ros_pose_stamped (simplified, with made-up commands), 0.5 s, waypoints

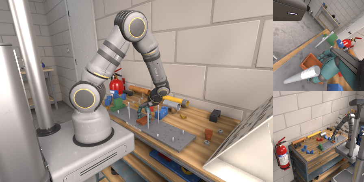R 365 42 44, -2 -1 -100, 0 100 -1, 56, tips 12 5 104, 18 73 105, 3 74 105. Base. Camera -132 -468 411, 63 72 -28, 74 -67 -4
pose: {position: {x: 0.3648, y: 0.0420, z: 0.0438}, orientation: {x: 0.001, y: -1.000, z: 0.004, w: 0.011}}
gripper: {position: 0.0561}
thumb: {thumb_x: 0.0122, thumb_y: 0.0049, thumb_z: 0.1044}
index: {index_x: 0.0176, index_y: 0.0734, index_z: 0.1054}
middle: {middle_x: 0.0034, middle_y: 0.0738, middle_z: 0.1055}
base: {forward: 0.0000, left: 0.0000, turn_left: 0.000}

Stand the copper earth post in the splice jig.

pose: {position: {x: 0.3642, y: 0.0377, z: 0.0801}, orientation: {x: -0.017, y: -1.000, z: 0.004, w: 0.011}}
gripper: {position: 0.0288}
thumb: {thumb_x: 0.0123, thumb_y: 0.0196, thumb_z: 0.1045}
index: {index_x: 0.0175, index_y: 0.0590, index_z: 0.1054}
middle: {middle_x: 0.0032, middle_y: 0.0589, middle_z: 0.1055}
